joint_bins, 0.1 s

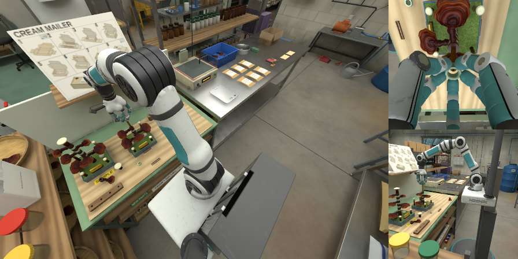R joints -4 23 94 0 63 66, 611 39 297, -1 0 -100, 47 -88 0, 19, tips 0 -18 146, 17 -6 146, 10 14 145, -11 14 146, -17 -6 146. Torso joints 720. Base. Camera -9 133 856, 39 -44 -81, -74 -67 0

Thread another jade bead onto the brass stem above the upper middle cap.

128 130 130 128 125 128 8 128 128 128 128 128 127 129 128 128 128 129 129 128 128 128 128 128 128 128
